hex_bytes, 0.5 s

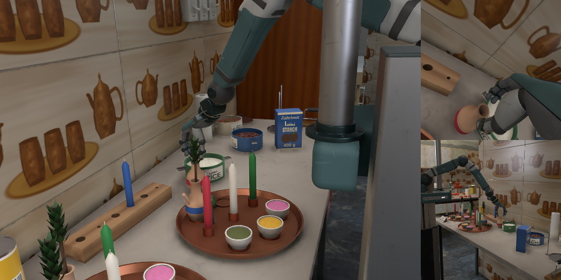R -69 401 1065, 0 100 0, -69 0 72, 43, tips 15 18 125, 24 76 126, 7 76 125. Base. Camera 529, -2 32 95, 100 5 0

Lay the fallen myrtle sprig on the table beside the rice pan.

7FD8032E08008008008E1800800800800800800800800800800800800
